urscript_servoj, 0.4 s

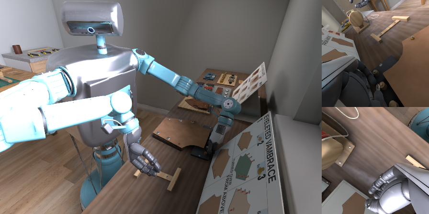R joints 114 52 -105 131 60 -76 -96, 528 -214 162, 94 0 -34, -34 0 -94, 12, tips 15 34 124, 21 60 125, 4 61 125. L joints 74 16 -50 48 85 -82 -63, 602 120 11, -12 -1 -99, -10 99 0, 9, tips 18 -30 106, 18 -64 108, 7 -43 74. Torso joints 230. Base. Camera 731 -503 569, -47 73 -49, 84 55 1
servoj([1.9915, 0.9138, -1.8276, 2.2875, 1.0433, -1.3275, -1.6776]) # right
rq_move(224) # right
set_thumb([0.015, 0.034, 0.124]) # right
set_index([0.021, 0.060, 0.125]) # right
set_middle([0.004, 0.061, 0.125]) # right
servoj([1.2857, 0.2861, -0.8644, 0.8312, 1.4904, -1.4332, -1.0994]) # left
rq_move(232) # left
set_thumb([0.018, -0.030, 0.106]) # left
set_index([0.018, -0.064, 0.108]) # left
set_middle([0.007, -0.043, 0.074]) # left
set_torso([0.230])
set_base([0.000, 0.000, 0.0000])

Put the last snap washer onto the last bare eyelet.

set_thumb([0.015, 0.033, 0.124]) # right
set_middle([0.004, 0.060, 0.125]) # right
servoj([1.2859, 0.2857, -0.8643, 0.8301, 1.4906, -1.4333, -1.1002]) # left
rq_move(248) # left
set_thumb([0.018, -0.032, 0.106]) # left
set_index([0.018, -0.058, 0.107]) # left
